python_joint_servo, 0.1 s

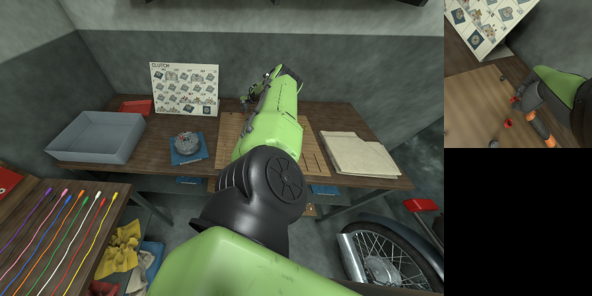R joints -63 91 46 17 131, 257 -797 64, 1 -2 -100, 68 -73 2, 4, tips 15 33 125, 15 60 126, 6 44 67, -10 41 59. Torso joints 750. Base. Head -66 52. Camera 76 -69 648, 25 -56 -79, -91 -41 0
arm.servo_j([-1.098, 1.589, 0.808, 0.289, 2.294])
arm.gripper.move(0.004)
arm.move_thumb(0.015, 0.033, 0.125)
arm.move_index(0.015, 0.060, 0.126)
arm.move_middle(0.006, 0.044, 0.067)
arm.move_ring(-0.010, 0.041, 0.059)
torso.move(0.750)
base.move(0.000, 0.000, 0.000)
head.move(-1.153, 0.909)

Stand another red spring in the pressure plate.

arm.servo_j([-1.092, 1.583, 0.802, 0.296, 2.287])
arm.gripper.move(0.000)
arm.move_thumb(0.015, 0.042, 0.122)
arm.move_index(0.017, 0.051, 0.124)
arm.move_middle(0.006, 0.044, 0.066)
base.move(0.001, 0.000, -0.002)
